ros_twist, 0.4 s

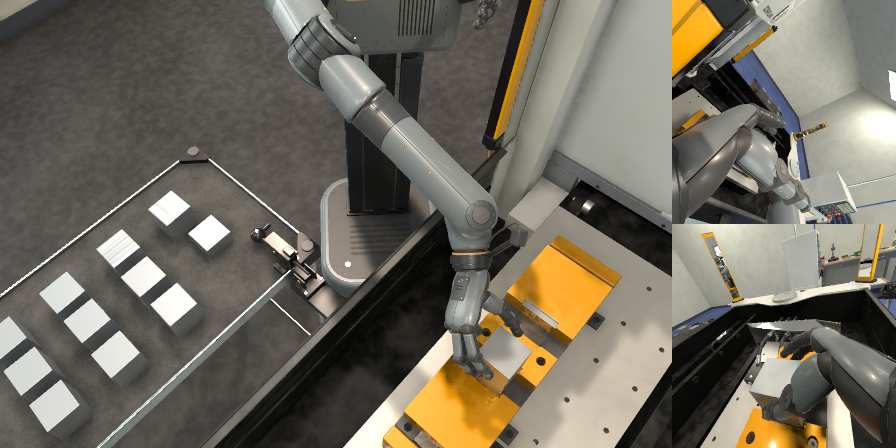R 753 131 1085, 53 54 -66, 71 -71 -2, 74, tips 17 1 124, 28 92 125, 6 92 125, -13 41 67. L 335 66 1457, 85 -53 6, -53 -82 21, 96, tips 17 13 122, 29 -106 124, 6 -107 125, -18 -107 121. Camera 1063 -92 1987, -53 -3 -85, 2 100 -5

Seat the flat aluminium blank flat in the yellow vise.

right_twist: {linear: {x: -0.089, y: -0.145, z: 0.082}, angular: {x: -0.03, y: 0.04, z: -0.48}}
right_gripper: {position: 0.084}
right_thumb: {thumb_x: -0.002, thumb_y: -0.013, thumb_z: 0.000}
right_index: {index_x: 0.000, index_y: 0.011, index_z: 0.000}
right_middle: {middle_x: 0.000, middle_y: 0.013, middle_z: 0.000}
right_ring: {ring_x: 0.000, ring_y: 0.000, ring_z: 0.000}
left_twist: {linear: {x: 0.000, y: 0.000, z: 0.000}, angular: {x: 0.00, y: 0.00, z: 0.00}}
left_gripper: {position: 0.096}
left_thumb: {thumb_x: 0.000, thumb_y: 0.000, thumb_z: 0.000}
left_index: {index_x: 0.000, index_y: 0.000, index_z: 0.000}
left_middle: {middle_x: 0.000, middle_y: 0.000, middle_z: 0.000}
left_ring: {ring_x: 0.000, ring_y: 0.000, ring_z: 0.000}
